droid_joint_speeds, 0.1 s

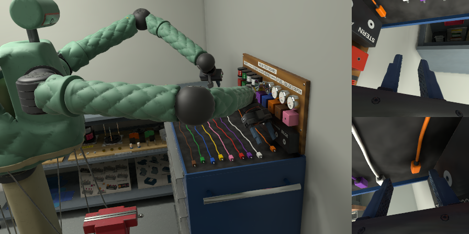R joints 88 39 -102 87 -123 107 -42, 889 -361 43, 6 -69 -72, 100 2 6, 58. L joints 113 20 -123 98 71 -89 127, 874 109 166, 44 54 -72, -78 63 0, 26. Torso joints 761. Camera 292 -1282 587, 22 90 -37, 96 -28 -10

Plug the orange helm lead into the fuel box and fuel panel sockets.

[0.00, 0.02, 0.00, 0.01, 0.00, 0.00, 0.00, 0.48, 0.00, 0.00, 0.00, -0.01, 0.00, 0.00, 0.00, 0.76, 0.000]
